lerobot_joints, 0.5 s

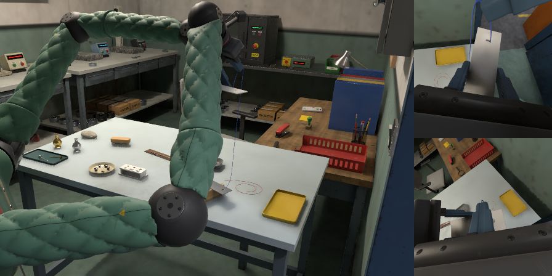R joints 99 14 -50 87 -110 89 38, 824 124 499, 58 51 -64, 56 -82 -14, 0. L joints -26 139 44 99 -31 48 -24, 783 168 428, 39 -57 -73, -83 -56 0, 49. Torso joints 497. Camera 552 -936 676, 16 92 -35, 99 -16 3
{"right_j1.pos": 99.0, "right_j2.pos": 13.7, "right_j3.pos": -50.4, "right_j4.pos": 87.4, "right_j5.pos": -110.0, "right_j6.pos": 88.6, "right_j7.pos": 38.3, "right_grip.pos": 0, "left_j1.pos": -26.0, "left_j2.pos": 139.5, "left_j3.pos": 44.1, "left_j4.pos": 99.0, "left_j5.pos": -30.8, "left_j6.pos": 47.7, "left_j7.pos": -23.6, "left_grip.pos": 45, "t1.pos": 497.4}

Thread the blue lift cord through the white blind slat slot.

{"right_j1.pos": 99.1, "right_j2.pos": 13.7, "right_j3.pos": -50.4, "right_j4.pos": 87.4, "right_j5.pos": -110.0, "right_j6.pos": 88.6, "right_j7.pos": 38.2, "right_grip.pos": 0, "left_j1.pos": -26.1, "left_j2.pos": 139.6, "left_j3.pos": 44.2, "left_j4.pos": 98.9, "left_j5.pos": -30.8, "left_j6.pos": 47.6, "left_j7.pos": -23.4, "left_grip.pos": 42, "t1.pos": 497.2}
